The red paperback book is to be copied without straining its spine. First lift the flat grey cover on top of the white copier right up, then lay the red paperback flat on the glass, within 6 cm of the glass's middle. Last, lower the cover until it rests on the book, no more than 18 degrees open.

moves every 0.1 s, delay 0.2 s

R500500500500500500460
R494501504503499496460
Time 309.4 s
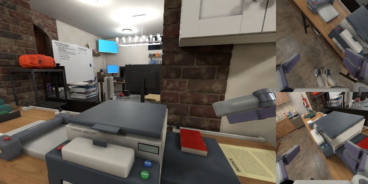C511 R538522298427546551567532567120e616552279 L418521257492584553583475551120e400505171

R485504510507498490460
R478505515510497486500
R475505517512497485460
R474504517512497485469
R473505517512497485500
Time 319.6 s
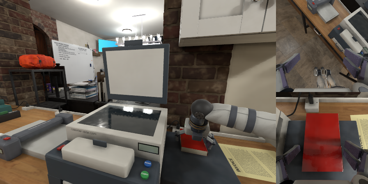C511 R563587368515588546595500470120e604542296 L418521257492584553583475551120e400505171

R500501500500500500490
R500500500500500500490
R500500500500500500490
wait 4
R499485496
R497469492
R495455487
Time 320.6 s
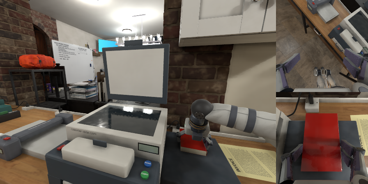C511 R563586368515588546595500470102e604542296 L418521257492584553583475551120e400505171

R494451482
R493450481
R493450481
R493451481
R494454482
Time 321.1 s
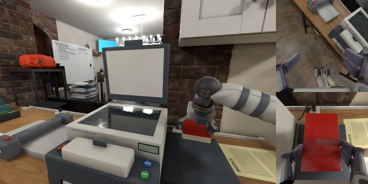C511 R560564360515587546595500470102e603537295 L418521257492584553583475551120e400505171

R496469488
hold
hold
hold
hold
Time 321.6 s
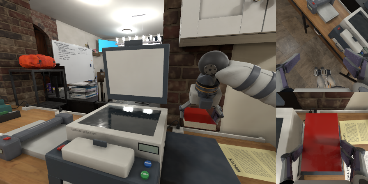C511 R559549354515588546595500470102e601531296 L418521257492584553583475551120e400505171

R479491502500494500500
R459484504500488500500
R446482506501485500500
R446487506501485500500
R446493506501485501500
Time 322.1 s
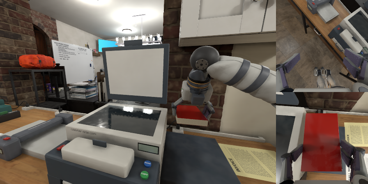C511 R548546355510588547598499480102e596527298 L418521257492584553583475551120e400505171

R445498506501485501500
R444502506501485501500
R444503506501485500500
R445503505501485501500
R445503505501485501500
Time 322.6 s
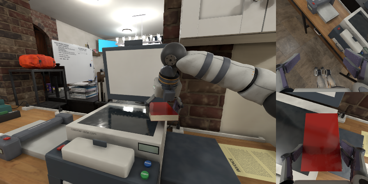C511 R521544358498588548600499505102e581519305 L418521257492584553583475551120e400505171

R446504505501486501500
R448505506501487501500
R459510504501489501500
R471515503501492501500
R486516501501496501500
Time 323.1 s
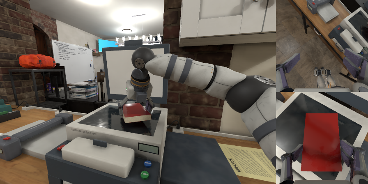C511 R494547361487588546596499529102e563517311 L418521257492584553583475551120e400505171

R495514501500498501517
R500508500
hold
hold
hold
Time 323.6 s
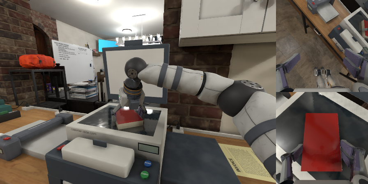C511 R489553362484588545594500534102e559520312 L418521257492584553583475551120e400505171

hold
hold
hold
R506481493501501501500
R514463488502502503460
R527456494505503508460
